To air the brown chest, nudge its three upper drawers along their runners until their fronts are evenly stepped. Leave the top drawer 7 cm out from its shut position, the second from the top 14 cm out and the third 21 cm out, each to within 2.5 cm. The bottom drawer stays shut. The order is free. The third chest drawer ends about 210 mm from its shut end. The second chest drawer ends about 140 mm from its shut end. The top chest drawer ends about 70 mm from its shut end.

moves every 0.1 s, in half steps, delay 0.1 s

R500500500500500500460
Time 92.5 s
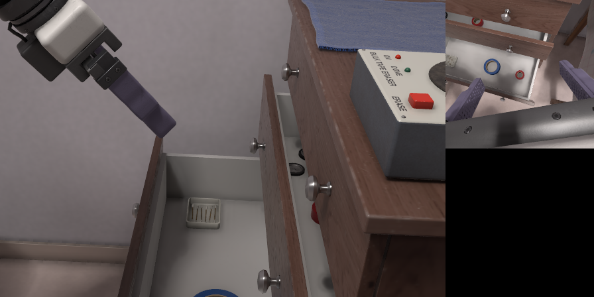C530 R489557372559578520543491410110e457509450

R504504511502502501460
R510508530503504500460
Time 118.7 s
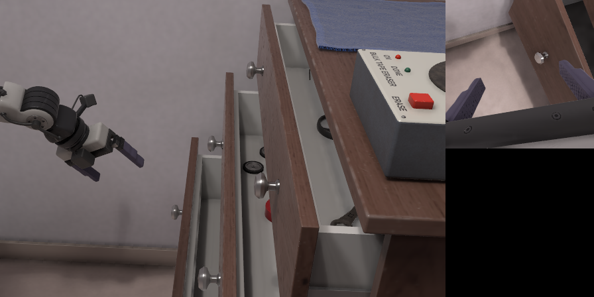C530 R458660501555577534584451477110e342587460

hold
hold
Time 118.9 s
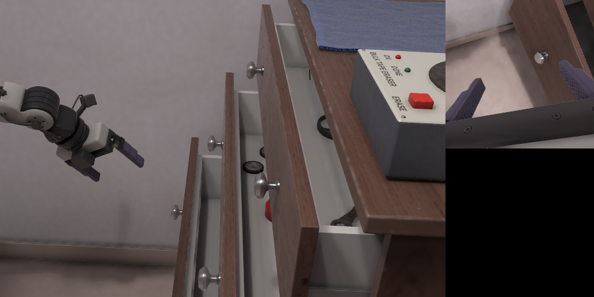C530 R458660501555577534584451477110e342587460

hold
hold
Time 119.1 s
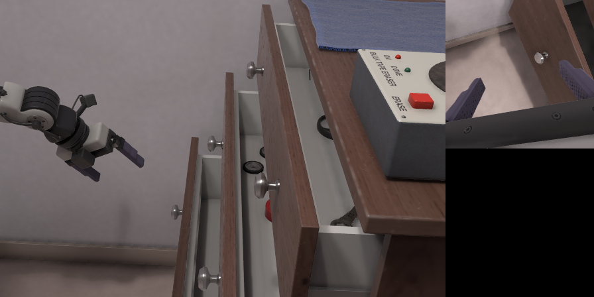C530 R458660501555577534584451477110e342587460

hold
hold
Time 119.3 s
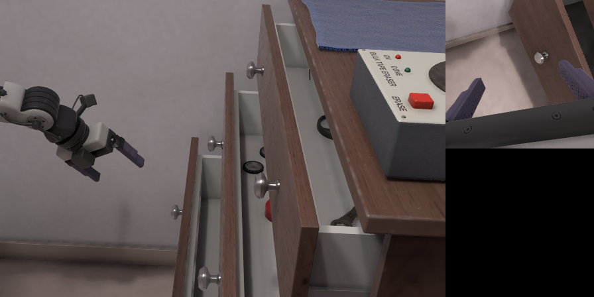C530 R458660501555577534584451477110e342587460

done
